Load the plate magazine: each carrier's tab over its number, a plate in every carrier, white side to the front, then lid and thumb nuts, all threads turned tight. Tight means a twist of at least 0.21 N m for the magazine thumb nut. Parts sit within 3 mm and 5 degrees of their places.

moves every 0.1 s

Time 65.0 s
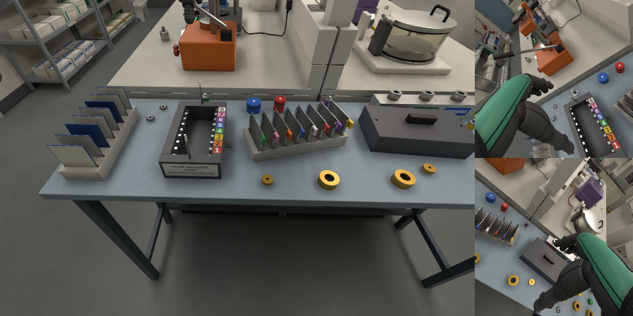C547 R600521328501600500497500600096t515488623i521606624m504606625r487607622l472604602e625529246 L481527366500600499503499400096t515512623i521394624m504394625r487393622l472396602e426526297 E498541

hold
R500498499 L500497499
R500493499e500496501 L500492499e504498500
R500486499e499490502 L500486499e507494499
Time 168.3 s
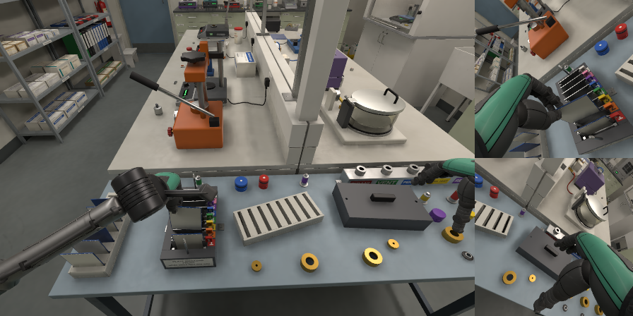C541 R602593322500600500496500600096t515488623i521606624m504606625r487607622l472604602e623514221 L462612333494600505508506401000t515458624i524447625m506446625r490457556l478458551e395582260 E498541

L501507500
L500507501500498500500
L500505504500498500500
L500503505500498500500
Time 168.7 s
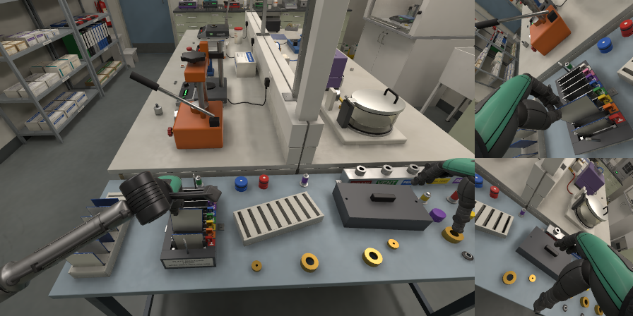C541 R602593322500600500496500600096t515488623i521606624m504606625r487607622l472604602e623514221 L462615334494600505513505401000t515458624i524447625m506446625r490457556l478458551e397583260 E498541

L500503504
L501505502
L504504501500501500500
L506503500500502499500
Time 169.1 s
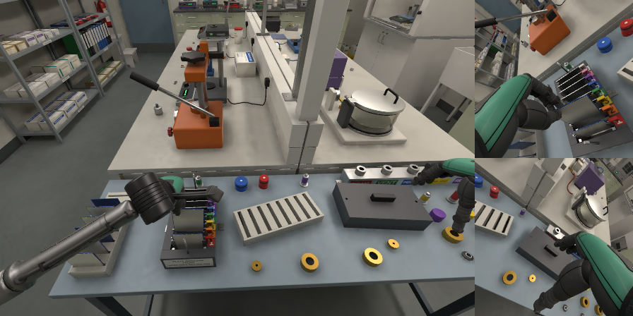C541 R602593322500600500496500600096t515488623i521606624m504606625r487607622l472604602e623514221 L463616335494600505512505401000t514458624i524447625m506446625r490457556l478458551e398584261 E498541

L503504500500503499500
L499506499500502498500
L494507499500500496500
L492507498500499494500
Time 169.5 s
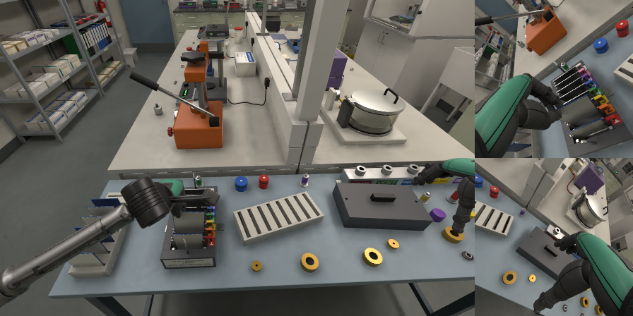C541 R602593322500600500496500600096t515488623i521606624m504606625r487607622l472604602e623514221 L462619335498600505511505401000t514458624i524447625m506446625r490457556l478458551e397584259 E498541

L494504498500499495500
hold
hold
hold
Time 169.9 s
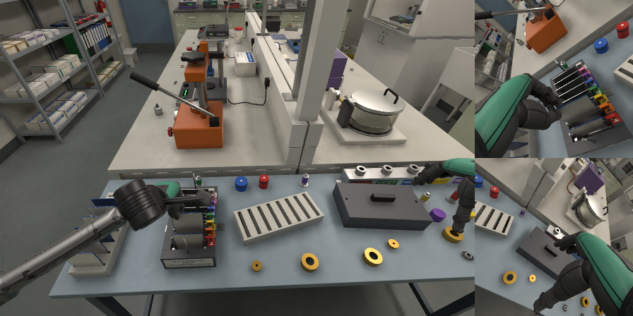C541 R602593322500600500496500600096t515488623i521606624m504606625r487607622l472604602e623514221 L462620334502600505511504401000t514458624i524447625m506446625r490457556l478458551e395583257 E498541

L498510500501500498500
L496520499502500496500
L496528498
L498529499
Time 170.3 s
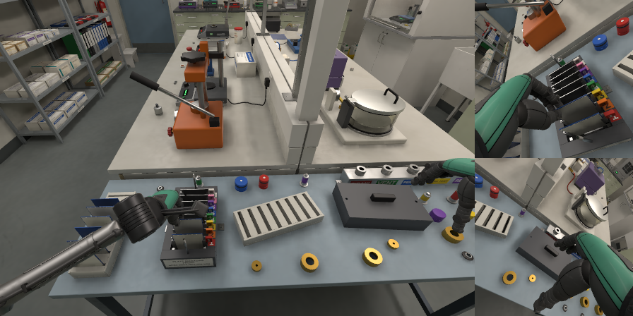C541 R602593322500600500496500600096t515488623i521606624m504606625r487607622l472604602e623514221 L461628334505600506512506401000t515458624i524447625m506446625r490457556l478458551e394584253 E498541

L500524500
L501515500
L501507500
hold
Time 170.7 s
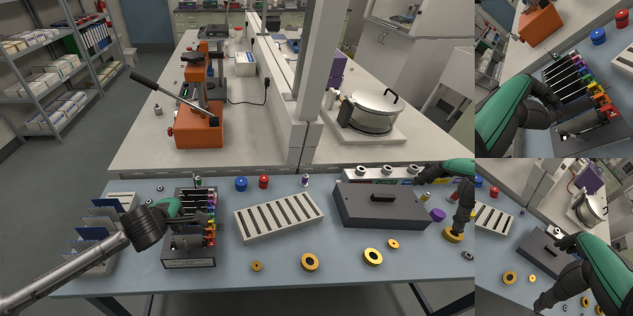C541 R602593322500600500496500600096t515488623i521606624m504606625r487607622l472604602e623514221 L461634334505600506512506401000t515458624i524447625m506446625r490457556l478458551e395586251 E498541

Lt503481492i497511495
hold
Lt502486495i497508497m500507497
Lt501495498i499503499m500502499
L500499501t500501500i500499500m500499500
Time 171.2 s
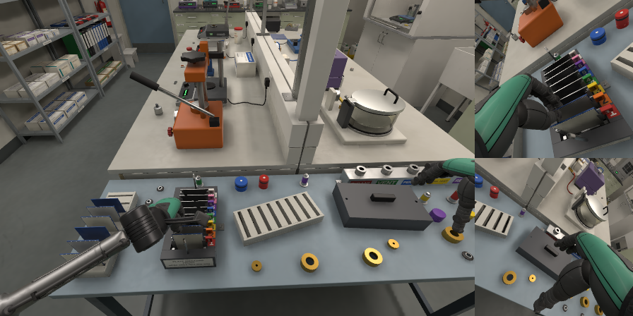C541 R602593322500600500496500600096t515488623i521606624m504606625r487607622l472604602e623514221 L461634334505600506512506401000t515459624i524447626m507445625r490457556l478458551e395586251 E498541

Lt500501500i501499500
Lt500501500i500498500m500498500
L500500500t500502500i500498500m500498500
Lt500504500i500496500m500496500
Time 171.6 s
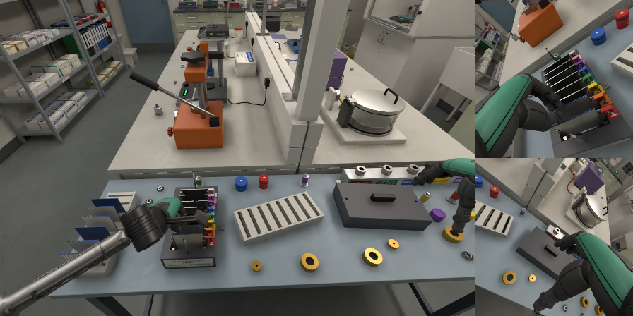C541 R602593322500600500496500600096t515488623i521606624m504606625r487607622l472604602e623514221 L461634334505600506512506401003t514461625i524444626m506443625r490457556l478458551e395586251 E498541

Lt500504500r500500501l500500501
Li500497500m500499500r500502504l500502504
Lr500501504l500501503
L500499500r500502506l501502505
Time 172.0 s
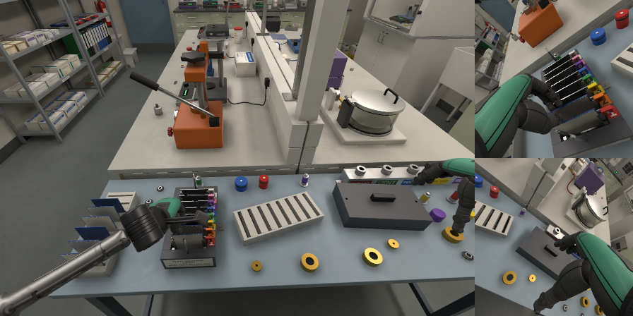C541 R602593322500600500496500600096t515488623i521606624m504606625r487607622l472604602e623514221 L461634334505600506512506401009t514465625i524441626m506441625r490458559l478459554e395586251 E498541

L500497500i499500500l500500503
L500491500r500500504l500500503
L499478500r500500502l500500502e495493506
L496467500r500500502e491488508
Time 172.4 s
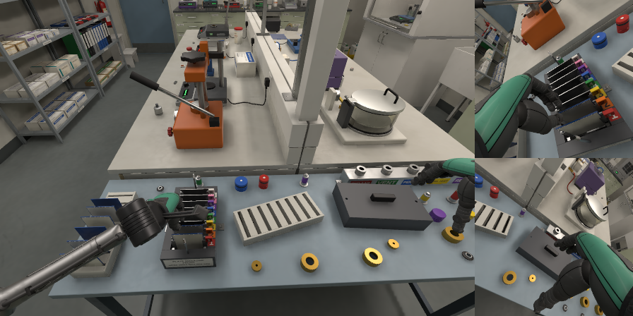C541 R602593322500600500496500600096t515488623i521606624m504606625r487607622l472604602e623514221 L461628334505600507512506401008t514465625i523441626m506441625r490459564l478460558e394584252 E498541

L477467505499501501500r500500502
L456474510498502501500r500500502l501500501
L440485514498502501500
L433495516498502501500
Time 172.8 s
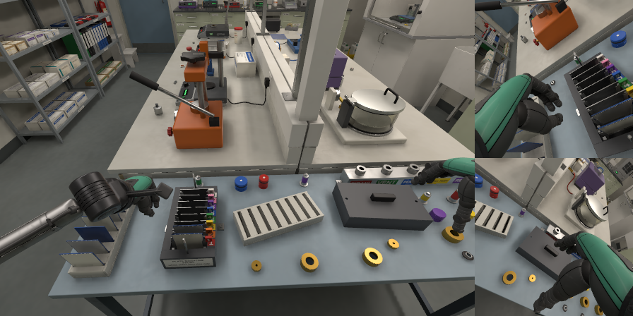C541 R602592322500600500496500600096t515488623i521606624m504606625r487607622l472604602e623514221 L441619339504600504509504401008t514465625i523441626m506441625r490459566l479460559e384574250 E498541

L430499517498502501500l500501501
L431499518498502502500
L432499518499502502500
L433500517499502502500
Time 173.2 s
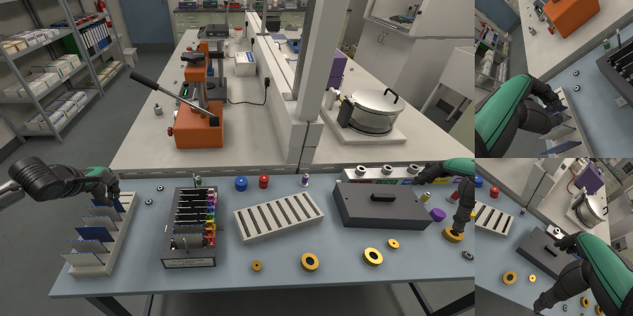C541 R602592322500600500496500600096t515488623i521606624m504606625r487607622l472604602e623514221 L412619346501600501506501400008t514465625i523441626m506441625r490459566l479461560e376561245 E498541

L437506515499502501500
L446513513499502501500
L466522508
L486526504
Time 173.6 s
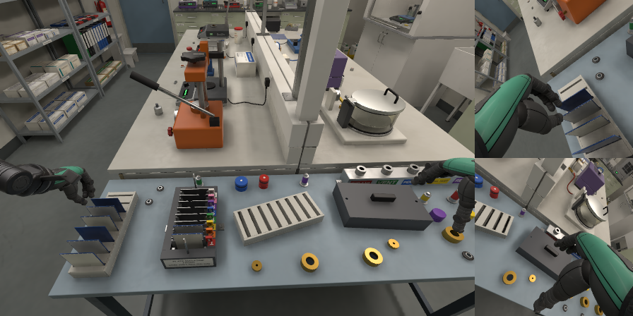C541 R602592322500600500496500600096t515488623i521606624m504606625r487607622l472604602e623514221 L394626351501600500504500400008t514465625i523441626m506441625r490459566l479461560e376559245 E498541

L498519501500500501500
hold
hold
L500500499
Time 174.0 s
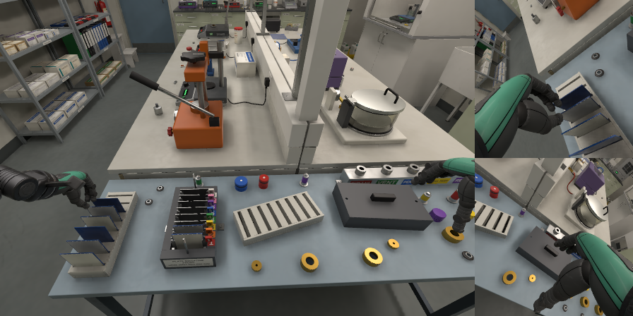C541 R602592322500600500496500600096t515488623i521606624m504606625r487607622l472604602e623514221 L393629351500600500504500400008t514465625i523441626m506441625r490459566l479461560e376562246 E498541

hold
hold
hold
L501499501e505512498
Le510523495
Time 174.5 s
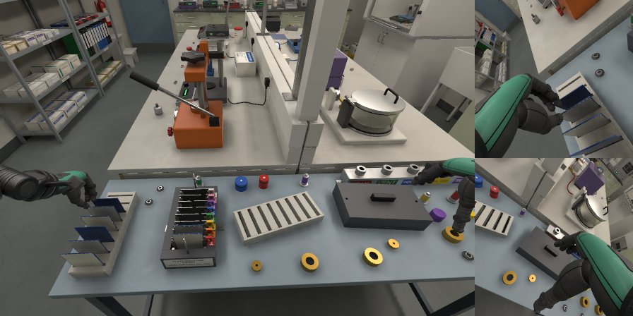C541 R602593322500600500496500600096t515488623i521606624m504606625r487607622l472604602e623514221 L394629351500600500504500400008t514465625i523441626m506441625r490459566l479461560e377563245 E498541

Le513529494
Le516530495
Le519532496
Le522531497
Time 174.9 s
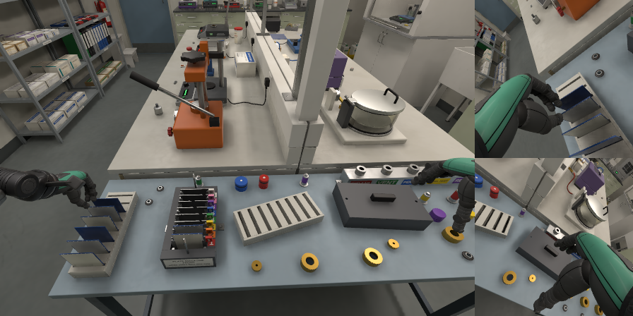C541 R602592322500600500496500600096t515488623i521606624m504606625r487607622l472604602e623514221 L393629351500600500504500400008t514465625i523441626m506441625r490459566l479461560e384576243 E498541

Le526532499
Le529531501
L500500500e532530504
Le534528506
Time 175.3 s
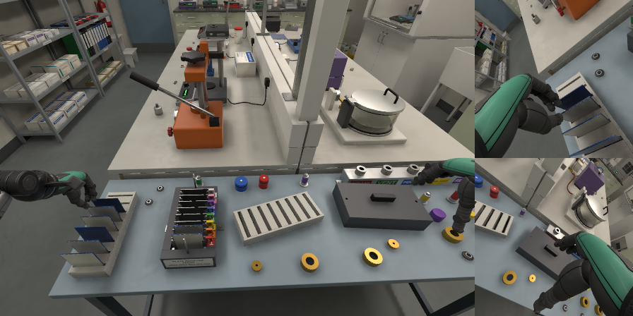C541 R602593322500600500496500600096t515488623i521606624m504606625r487607622l472604602e623514221 L393629351500600500504500400008t514465625i523441626m506441625r490459566l479461560e396589244 E498541

L499500500e535525509
Le536521511
Le526513508
hold
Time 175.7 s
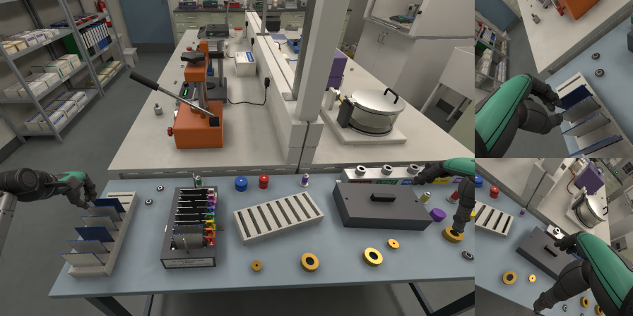C541 R602592322500600500496500600096t515488623i521606624m504606625r487607622l472604602e623514221 L393629351500600500504500400008t514465625i523441626m506441625r490459566l479461560e409597247 E498541

hold
hold
L500507500
L501514501
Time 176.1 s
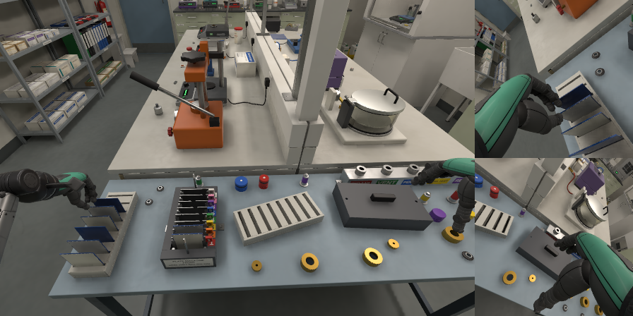C541 R602593322500600500496500600096t515488623i521606624m504606625r487607622l472604602e623514221 L393631351500600500504500400008t514465625i523441626m506441625r490459566l479461560e410598247 E498541

L501517500
L500514500
L500508500
L500503500
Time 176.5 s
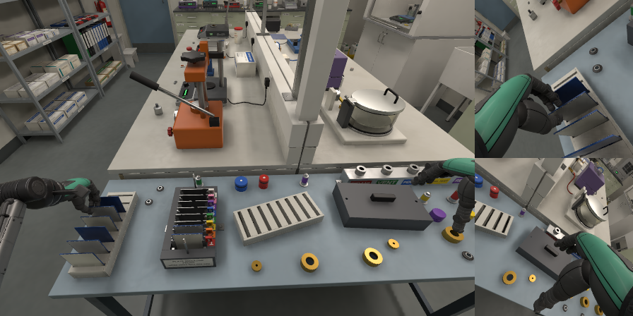C541 R602593322500600500496500600096t515488623i521606624m504606625r487607622l472604602e623514221 L394636351500600500504500400008t514465625i523441626m506441625r490459566l479461560e411598247 E498541

hold
hold
Lt501497500i500503500m500502500
Lt501494500i500505500m500504500
Li500506500m500504500
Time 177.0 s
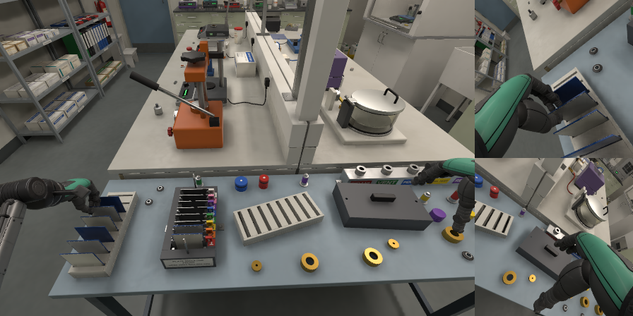C541 R602593322500600500496500600096t515488623i521606624m504606625r487607622l472604602e623514221 L393636351500600500504500400004t515462625i524443626m506443625r490459566l479461560e411598246 E498541

Lt500495500i500506500m500504501
L500497500t500499500i500502500m500504501
L500486500t500495498i500503498m500501499
L500473500t501487495i499506497m499503497r500500498l500499498
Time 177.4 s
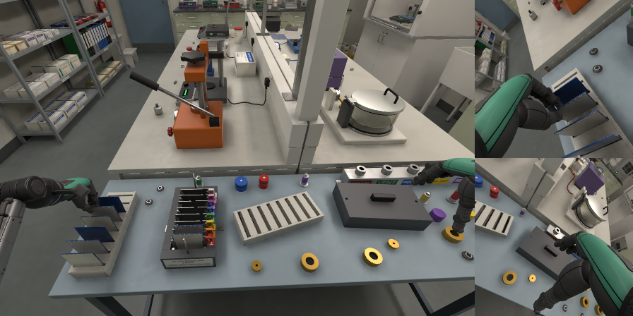C541 R602593322500600500496500600096t515488623i521606624m504606625r487607622l472604602e623514221 L394634351500600500504500400000t515461625i524447626m506446626r490459566l479461560e410598247 E498541

L500458500t502479492i498509496m499506495r500500497l501500497
L500448499t502479491i497511496m499508495l501500497
L500438499500499500500m500509496r500500497l501499497
L505437499r500500497l501500498e492489519
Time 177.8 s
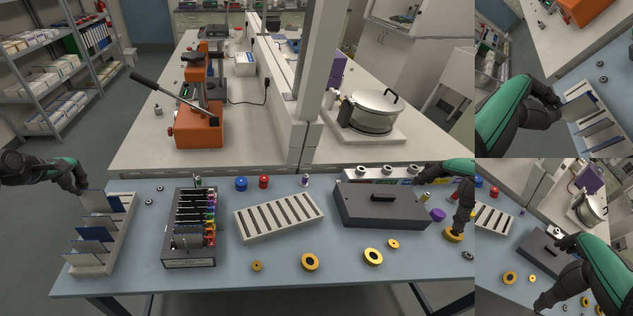C541 R602593322500600500496500600096t515488623i521606624m504606625r487607622l472604602e623514221 L393613351500600500504500400000t515458624i524447626m506446625r490460563l479461556e406595250 E498541

L526453496t503481492l500500498
L550475492501500501500r500500497l500500498
L566492489501499502500
L570498488501499501500r500500497l500499498
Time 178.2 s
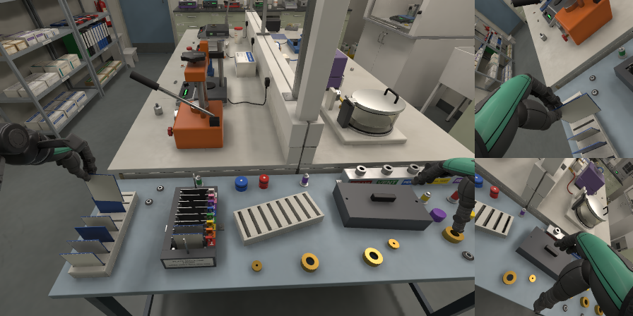C541 R602592322500600500496500600096t515488623i521606624m504606625r487607622l472604602e623514221 L411600348498600502505502400000t515458624i524447626m507446625r491460560l479460554e410596252 E498541

L571500488501499501500
L570501488501499501500
L569501488501500501500r499499498l500499499
L568502489501500501500
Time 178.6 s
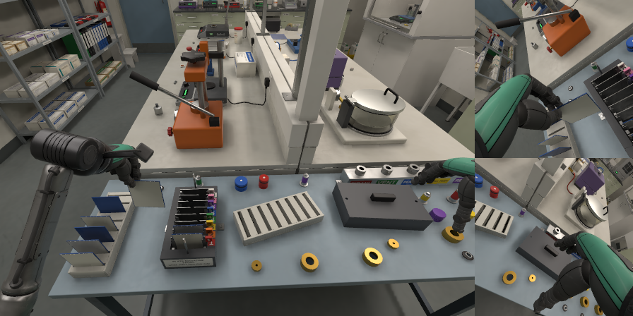C541 R602592322500600500496500600096t515488623i521606624m504606625r487607622l472604602e623514221 L440600343496600504507504400000t515458624i524447626m507446625r490459558l479459552e419601252 E498541

L561508490501499501500
L551516491501499501500r500498499l500499499
L531525494
L512528498
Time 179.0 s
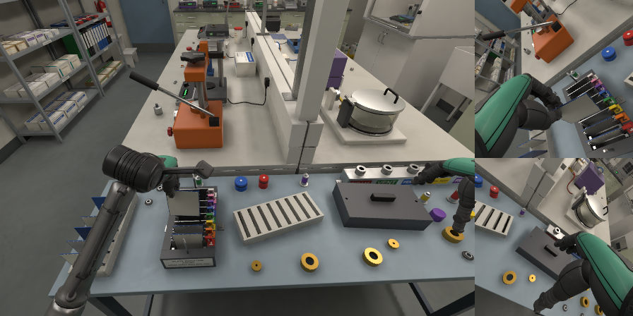C541 R602593322500600500496500600096t515488623i521606624m504606625r487607622l472604602e622514221 L461606339494600505508505400000t515458624i524447626m507446625r490458556l478458551e427603251 E498541

L501519500
L498508500
hold
hold
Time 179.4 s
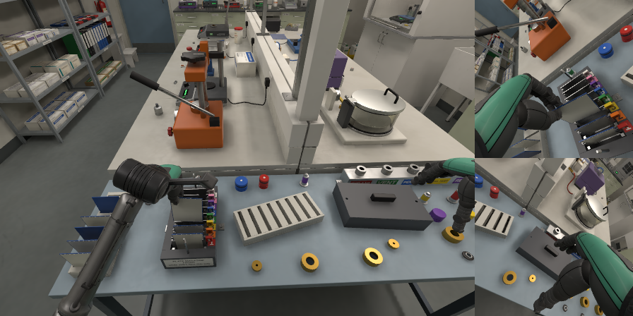C541 R602592322500600500496500600096t515488623i521606624m504606625r487607622l472604602e623514221 L462611339494600505508505400000t515458624i524447626m507446625r490457556l478458551e428604248 E498541

L500503500501499500500
L500506500502498501500
L500508500502498501500
L500507501
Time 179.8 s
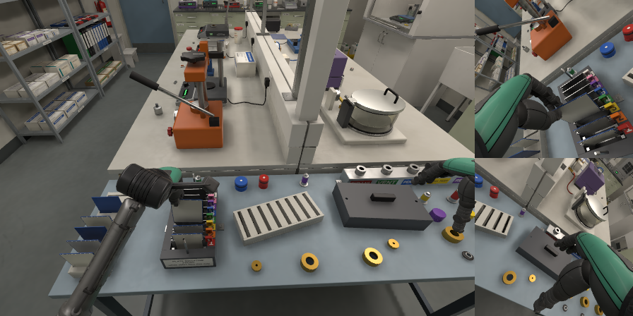C541 R602592322500600500496500600096t515488623i521606624m504606625r487607622l472604602e623514221 L461613339493600507510507401000t515458624i524447626m507446625r490457556l478458551e427604246 E498541

L500505503500498500500
L500504505
L501504504500498500500
L501505502
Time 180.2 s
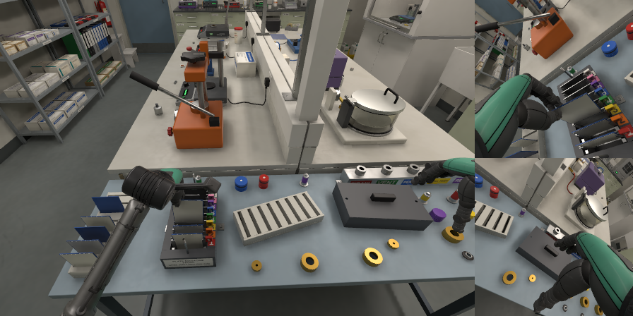C541 R602592322500600500496500600096t515488623i521606624m504606625r487607622l472604602e623514221 L462615341493600507512507401000t515458624i524447626m507446625r490457556l478458551e428605247 E498541

L503504500500501500500t504481492m498510495
L505503500500503500500
L503504500500503499500
L499505500500502497500
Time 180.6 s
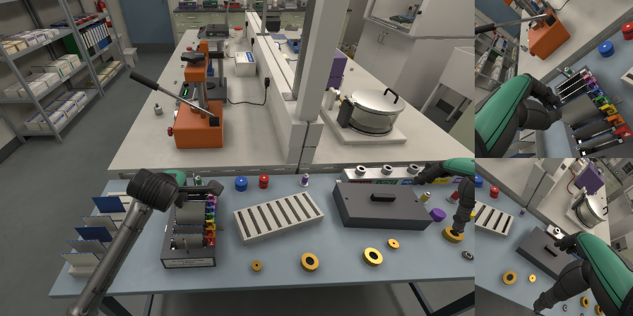C541 R602592322500600500496500600096t515488623i521606624m504606625r487607622l472604602e623514221 L463617341494600507509507401000t515458624i524447626m505446625r490457556l478458551e428605246 E498541

L494507499501500495500
L492507498501499494500
L494504498
hold
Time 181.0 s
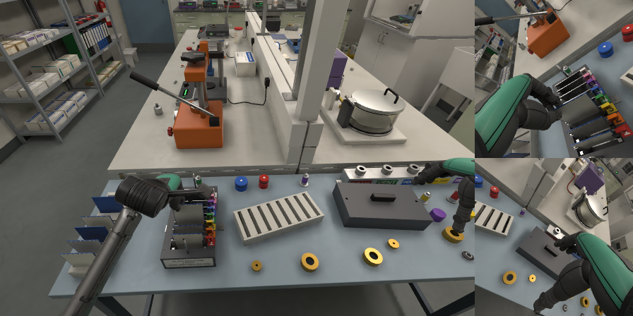C541 R602592322500600500496500600096t515488623i521606624m504606625r487607622l472604602e623514221 L461620340500600507510507401000t515458624i524447626m505446625r490457556l478458551e427605242 E498541

hold
hold
L499510499500500499500
L498521498501501497500
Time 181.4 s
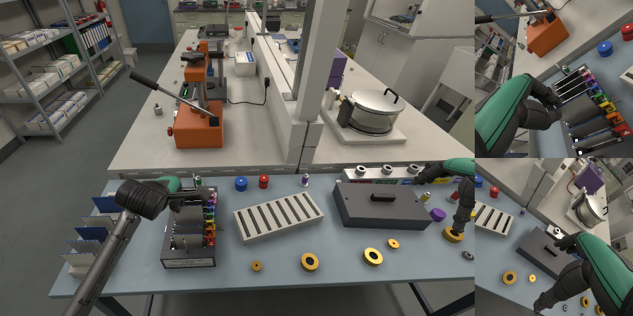C541 R602593322500600500496500600096t515488623i521606624m504606625r487607622l472604602e623514221 L461623340501600508510507401000t515458624i524447626m505446625r490457556l478458551e426605241 E498541

L498529498
L499529499
L500524499
L501516500t503481492i497511495m500509495
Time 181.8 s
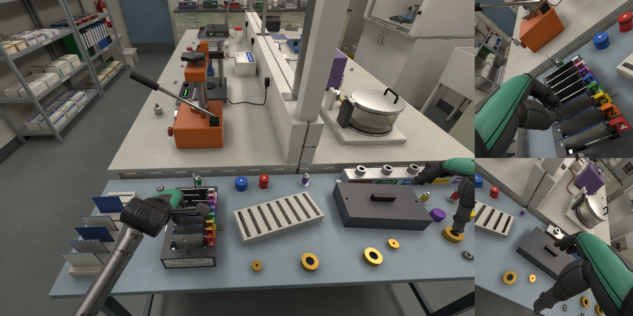C541 R602592322500600500496500600096t515488623i521606624m504606625r487607622l472604602e623514221 L461633340503600508510508401000t515458624i524447626m505446625r490457556l478458551e426606236 E498541

L500507500
hold
hold
Lt503485495i498508497m500507497
Lt501495499i499503499m500502499
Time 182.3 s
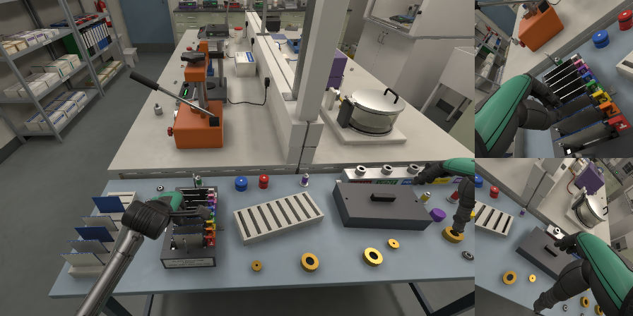C541 R602592322500600500496500600096t515488623i521606624m504606625r487607622l472604602e623514221 L460635340503600508510508401000t515459624i524447625m506446625r490457556l478458551e426606236 E498541

L500500501t500501500i500499500m500499500
Li500499500m500499500
Lt500501500i500498500m500498500
L500499500t500502500i500498500m500498500
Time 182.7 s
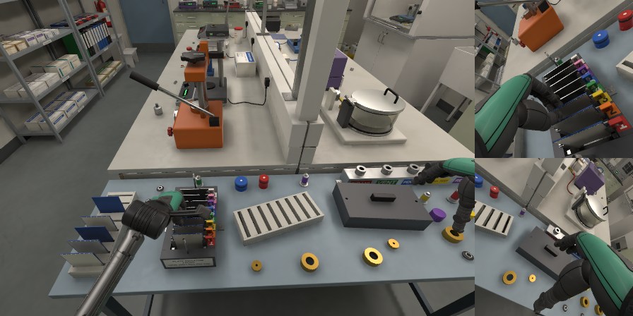C541 R602592322500600500496500600096t515488623i521606624m504606625r487607622l472604602e623514221 L460635340503600508510508401001t515461625i524445626m506444625r490457556l478458551e426606236 E498541

Lt500504500i500496500m500496500
Lm500498500
Lr500502503l500501501
L500500500r500502507l501502505
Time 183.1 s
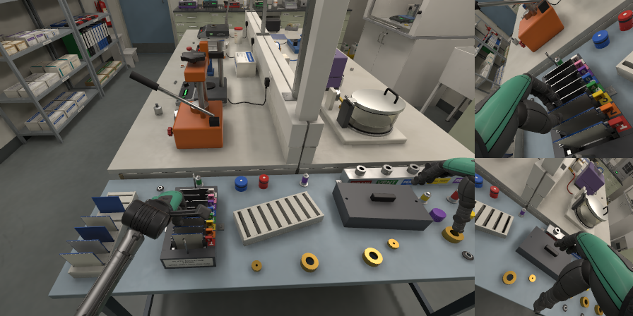C541 R602592322500600500496500600096t515488623i521606624m504606625r487607622l472604602e623514221 L461634340503600508510508401008t515464625i524442626m506441625r490459557l478458551e426606236 E498541

Ll500502503
L500497500l500501502
L500492500l500500502
L500480500t500501500r500500501
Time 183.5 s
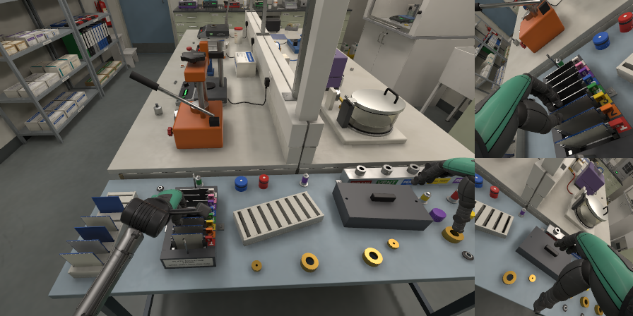C541 R602592322500600500496500600096t515488623i521606624m504606625r487607622l472604602e623514221 L461632340503600508510508401008t515464625i524441626m506441625r490459563l478460555e426606236 E498541

L497469500i499500500r500500502
L479466500m501500500r500500502l500500502
L459471500498501501500r500500502
L442482502497502501500l500500502
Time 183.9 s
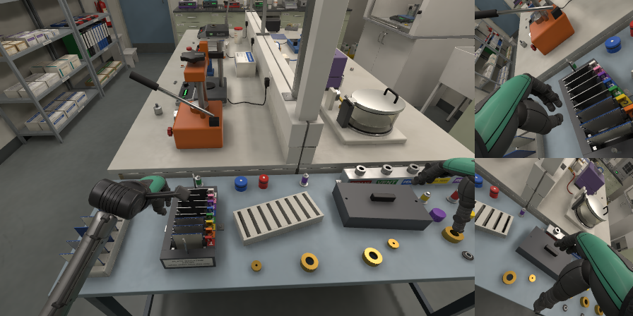C541 R602593322500600500496500600096t515488623i521606624m504606625r487607622l472604602e622514221 L449619340502600507509507401009t515465625i523441626m507442625r490459565l478460557e421604239 E498541

L434493503497502501500
L430499503
L430500503498501501500
L430499503497502501500l501501501
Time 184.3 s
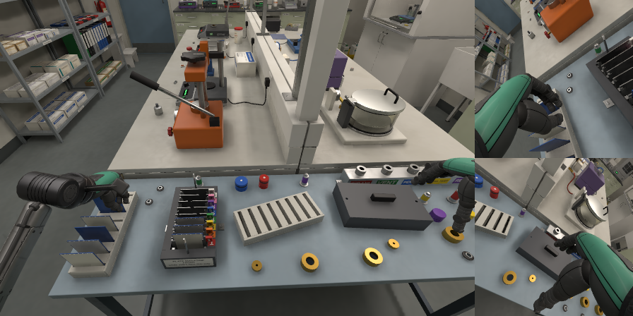C541 R602592322500600500496500600096t515488623i521606624m504606625r487607622l472604602e623514221 L420619342501600503506503400009t515465625i523441626m507442625r490459565l478460558e408599237 E498541

L432500502497502501500
L437506503498501501500
L447514502498501501500
L467522501
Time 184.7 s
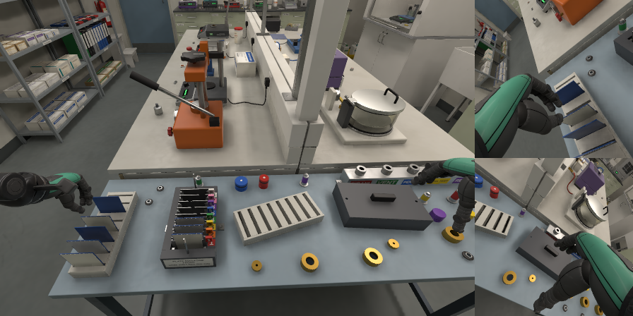C541 R602592322500600500496500600096t515488623i521606624m504606625r487607622l472604602e623514221 L395623343501600500504500400009t515465625i523441626m507442625r490459566l479461559e399593237 E498541

L486526501
L498519500
hold
hold
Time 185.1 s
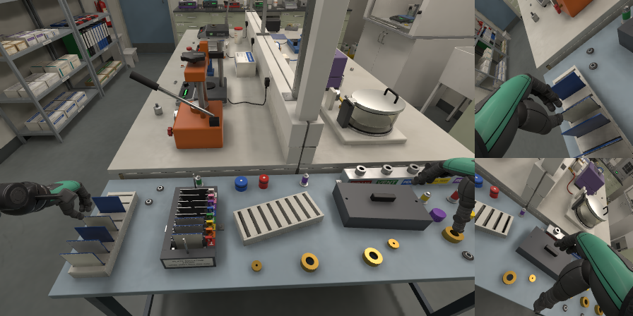C541 R602592322500600500496500600096t515488623i521606624m504606625r487607622l472604602e623514221 L394629343500600500504500400009t515465625i523441626m507442625r490459566l479461559e400594236 E498541

hold
L500507500
L500514501
L500516500
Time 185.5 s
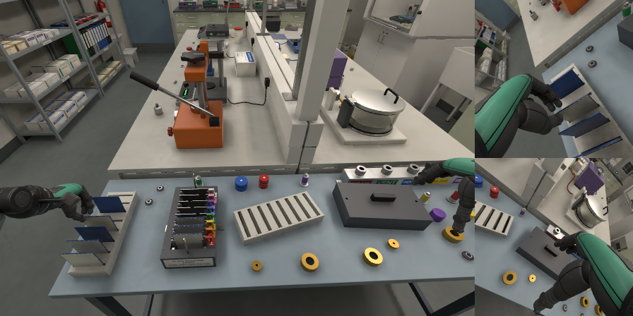C541 R602592322500600500496500600096t515488623i521606624m504606625r487607622l472604602e623514221 L394633343500600500504500400009t515465625i523441626m507442625r490459566l479461559e400594236 E498541

L500514500
L500509500
hold
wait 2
Lt500494500i500506500m500505500
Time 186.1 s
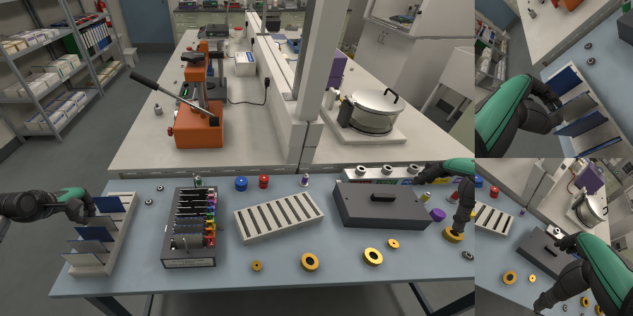C541 R602592322500600500496500600096t515488623i521606624m504606625r487607622l472604602e623514221 L394636343500600500504500400008t515465625i523442626m507442625r490459566l479461559e401595236 E498541

hold
Lt500494500i500507500m500505500
Li500503499m500501500
L500493500t501491497i499505498m499503498r500500499l500500499
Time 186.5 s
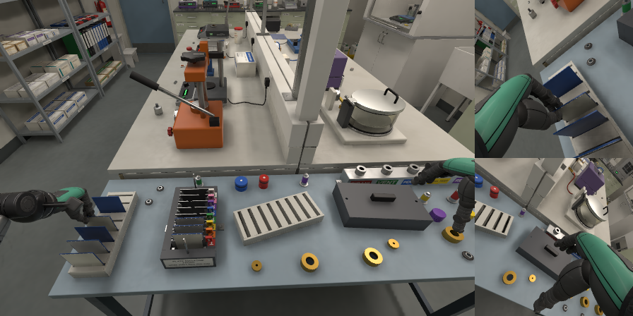C541 R602592322500600500496500600096t515488623i521606624m504606625r487607622l472604602e623514221 L394636343500600500504500400000t515461625i524448626m507446625r490459566l479461559e401595236 E498541

L500481500t502484493i498508496m499506496r500500497l500500497
L500466500t503478490i498508495m499508495
L500454499i498508496m500507497r500500497l501499497
L500443499t503478491i498510495m499508497r500500497l501499498
